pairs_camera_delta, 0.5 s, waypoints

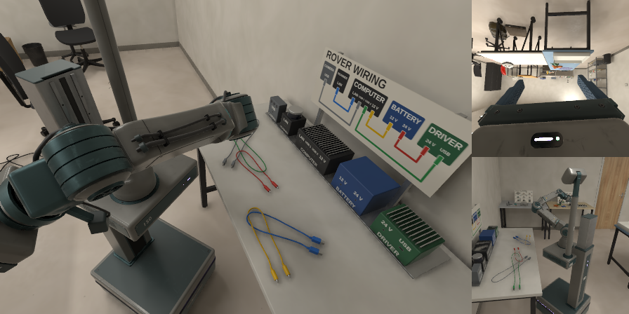R -354 119 300, -85 51 13, 34 72 -61, 110. Base. Camera 1540, 4 -74 -67

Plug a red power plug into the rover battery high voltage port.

position x=+2 y=+0 z=+0 rotation rx=+0.0 ry=-0.1 rz=+0.0 | base forward=+22 left=+2 turn_left=+9.8
